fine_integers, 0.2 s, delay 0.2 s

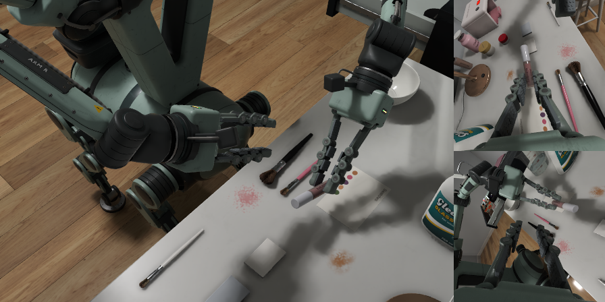R 506 -183 151, 22 83 -51, 32 -55 -77, 34. L 602 -124 73, 13 -73 -67, -97 3 -23, 15. Camera 800 -579 700, -44 47 -76, 74 68 0
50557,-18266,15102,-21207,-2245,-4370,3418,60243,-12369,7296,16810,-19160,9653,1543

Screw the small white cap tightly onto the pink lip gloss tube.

50590,-18271,15087,-21195,-2235,-4359,3418,65484,-17741,5942,18715,-19341,6453,28
